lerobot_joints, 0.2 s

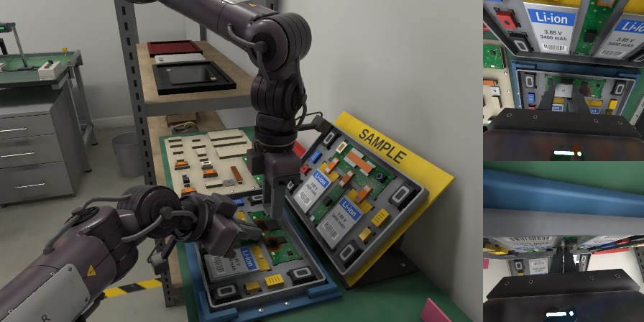R joints 16 17 -70 93 33 -43 28, 499 58 16, 78 26 -57, -30 95 2, 3. L joints 84 15 -108 67 -70 2 -36, 546 86 45, 0 0 -100, 0 -100 0, 33. Torso joints 771. Base. Camera 358 -368 399, 24 85 -47, 96 -28 0
{"right_j1.pos": 16.0, "right_j2.pos": 16.9, "right_j3.pos": -69.9, "right_j4.pos": 93.0, "right_j5.pos": 33.0, "right_j6.pos": -43.4, "right_j7.pos": 27.8, "right_grip.pos": 2, "left_j1.pos": 84.3, "left_j2.pos": 15.1, "left_j3.pos": -107.8, "left_j4.pos": 67.3, "left_j5.pos": -70.1, "left_j6.pos": 2.0, "left_j7.pos": -36.4, "left_grip.pos": 30, "t1.pos": 770.9, "forward.pos": 0.0, "left.pos": 0.0, "turn_left.pos": 0.0}

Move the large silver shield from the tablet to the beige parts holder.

{"right_j1.pos": 15.6, "right_j2.pos": 16.6, "right_j3.pos": -69.5, "right_j4.pos": 91.0, "right_j5.pos": 30.8, "right_j6.pos": -44.7, "right_j7.pos": 28.5, "right_grip.pos": 6, "left_j1.pos": 84.8, "left_j2.pos": 20.8, "left_j3.pos": -107.9, "left_j4.pos": 72.3, "left_j5.pos": -69.7, "left_j6.pos": 1.1, "left_j7.pos": -37.4, "left_grip.pos": 20, "t1.pos": 769.6, "forward.pos": 0.0, "left.pos": 0.0, "turn_left.pos": 0.0}
